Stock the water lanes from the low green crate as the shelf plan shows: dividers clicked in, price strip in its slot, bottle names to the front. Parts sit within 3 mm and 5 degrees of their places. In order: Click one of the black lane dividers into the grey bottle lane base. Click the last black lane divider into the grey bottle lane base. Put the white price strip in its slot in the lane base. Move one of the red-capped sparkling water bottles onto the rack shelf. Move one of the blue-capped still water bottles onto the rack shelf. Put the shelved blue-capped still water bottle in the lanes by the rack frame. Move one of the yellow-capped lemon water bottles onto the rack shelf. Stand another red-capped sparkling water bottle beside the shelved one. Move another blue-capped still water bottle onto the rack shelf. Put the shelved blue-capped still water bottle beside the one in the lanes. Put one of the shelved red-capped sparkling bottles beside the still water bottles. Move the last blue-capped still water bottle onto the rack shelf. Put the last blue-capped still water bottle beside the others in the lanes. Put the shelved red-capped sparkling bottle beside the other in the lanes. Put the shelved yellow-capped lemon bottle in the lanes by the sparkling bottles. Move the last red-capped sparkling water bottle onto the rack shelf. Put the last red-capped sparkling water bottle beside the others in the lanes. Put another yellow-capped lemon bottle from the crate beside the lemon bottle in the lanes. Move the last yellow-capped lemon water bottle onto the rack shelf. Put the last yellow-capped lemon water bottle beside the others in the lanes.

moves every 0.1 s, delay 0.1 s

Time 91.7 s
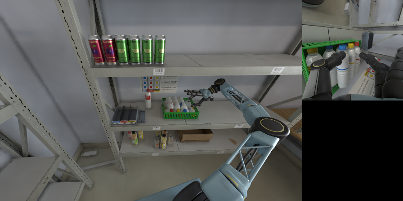C534 R590633437420558487441419500040t500467676i530625657m500531678r470624657e643604331 E485534

R500502500
R495513500500499497500e501506500
R491524500500499494500e501505499
R488530499500499493500
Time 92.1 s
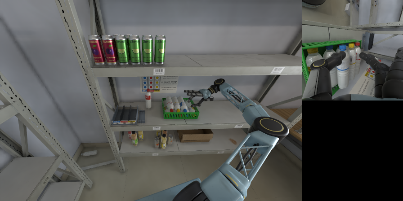C534 R590635437421560486440420500040t500467676i530625657m500531678r470624657e643605332 E485534

R489529499500499493500
R489527499500499493500
R489524500500500495500
R488518499501500497500
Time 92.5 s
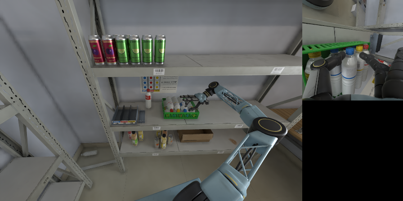C534 R586646437426566485433425500040t500467676i530625657m500531678r470624657e642605332 E485534

R489513499
R493507500
hold
hold
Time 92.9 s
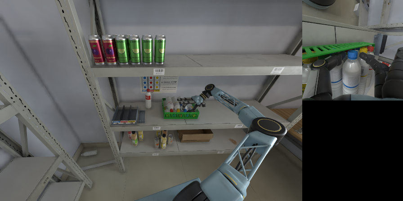C534 R582653437429569485431428499040t500467676i530625657m500531678r470624657e643606332 E485534

Rt500502500m500498500
Rt500505500m500494500
Rt500509500m500491500
Rt500511500m500489500
Rt500503499m500495498
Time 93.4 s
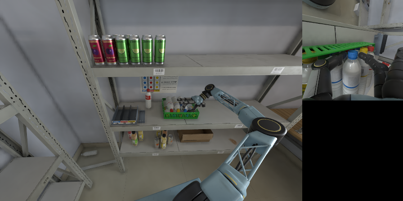C534 R581653437429569485431428499035t500470676i530625657m500528678r470624657e643606332 E485534

Rt500511496i500497502m500481492r500496504
Rt500521490i500494505m500465482r500493506
Rt500529486i500493506m500456475r500493506
R501497500499501500500i500492506m500457477r500492506
